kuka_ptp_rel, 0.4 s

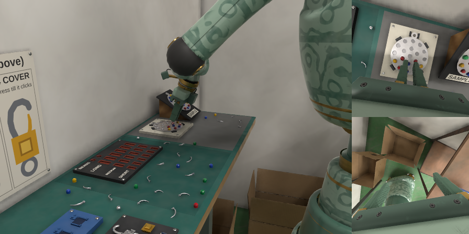R joints 32 -10 15 90 97 155 97, 479 -268 153, 0 0 -100, 0 -100 0, 110. L joints 16 46 -32 95 51 -94 112, 427 416 51, 23 31 -92, 81 -58 0, 13. Torso joints 421. Base. Camera -585 639 392, 93 -21 -31, -22 -97 -1

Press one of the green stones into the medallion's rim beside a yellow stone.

R: PTP_REL {A1 0.11, A2 0.03, A3 -0.02, A4 0.10, A5 -0.48, A6 0.56, A7 -0.51}
L: PTP_REL {A1 -15.12, A2 8.93, A3 0.66, A4 18.67, A5 -2.04, A6 -1.59, A7 13.57}
SET_torso({t1 -1.2})
